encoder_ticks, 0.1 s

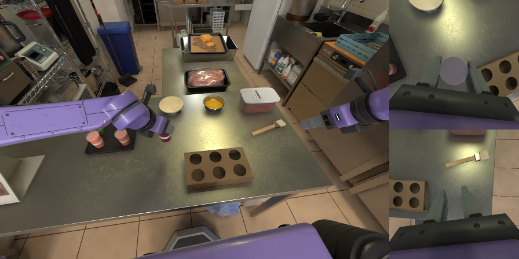R joints 110 114 102 133 66 106 -23, 367 -420 233, 49 9 -87, 17 -98 0, 30. L joints 122 40 70 122 68 67 33, 482 39 167, 44 -29 -85, -55 -83 0, 49. Torso joints 745. Base. Head -10 51. Camera 126 -13 575, 62 -10 -77, -17 -99 0
3295,3348,3208,3566,2800,3253,1789,30,3431,2506,2844,3432,2824,2807,2423,49,745,0,0,2048,1939,2626

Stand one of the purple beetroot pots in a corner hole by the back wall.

3295,3350,3207,3567,2801,3251,1789,30,3427,2372,2891,3451,2793,2824,2555,44,745,0,0,2048,1940,2626
